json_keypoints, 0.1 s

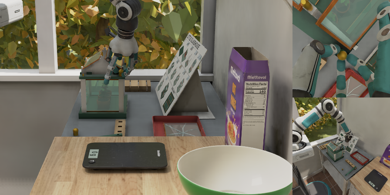R 581 32 181, -15 31 -94, 98 -10 -19, 19, tips 0 -17 146, 92 -30 144, 11 15 146, -10 13 146, -90 -29 145. Base. Camera 809 -1714 594, -7 96 -28, 100 8 1
{"arm": {"points": [599.1, -4.6, 294.1, 561.9, 34.0, 185.0, 600.1, 30.3, 177.6], "thumb": [0.0, -17.0, 145.7], "index": [91.9, -30.1, 144.3], "middle": [10.9, 15.4, 145.7], "ring": [-10.1, 13.4, 146.0], "little": [-89.8, -29.1, 144.6]}, "base": [0.0, 0.0, 0.000]}

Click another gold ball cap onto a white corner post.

{"arm": {"points": [599.6, -6.2, 302.3, 556.2, 33.0, 194.4, 606.9, 28.0, 184.7], "thumb": [0.0, -23.2, 146.0], "index": [104.8, -34.2, 136.1], "middle": [14.9, 20.4, 145.8], "ring": [-13.5, 17.8, 146.0], "little": [-103.2, -33.3, 136.9]}, "base": [0.1, 0.0, 0.000]}
